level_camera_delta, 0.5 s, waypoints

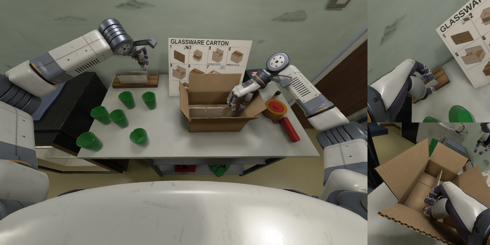R 255 461 375, 0 97 -24, -100 -1 -2, 10, tips 15 34 124, 21 59 125, 4 59 125, -12 60 122, -28 62 109. L -190 349 555, 0 98 17, 0 17 -98, 21, tips 16 -29 124, 24 -64 125, 6 -65 125, -10 -40 66, -22 -39 60. Base. Head 0 57. Camera 556, 0 84 54, 100 0 0

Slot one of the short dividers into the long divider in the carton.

R500500500500500500501t500500500i500500500m500500500r500500500l500500500 L361535621504497500501t500500500i500500500m500499500r500500500l500500500 B500500500 E500500
